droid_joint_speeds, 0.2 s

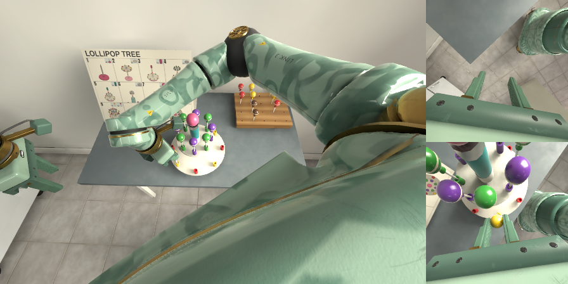R joints 83 12 -105 100 -145 112 -44, 380 -60 145, 6 -29 -96, -98 -18 -1, 24. L joints 103 47 -111 111 116 -88 -1, 432 220 233, 0 0 -100, -100 -2 0, 48. Torso joints 398. Base. Head -33 60. Camera 103 -37 638, 42 -28 -86, -55 -83 0

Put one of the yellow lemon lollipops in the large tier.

[-0.03, -0.05, -0.04, -0.08, -0.02, -0.02, 0.01, 1.00, 0.00, 0.01, 0.00, 0.00, 0.00, 0.00, -0.01, 0.56, 0.000, 0.000, 0.000, 0.00, 0.00, 0.00]
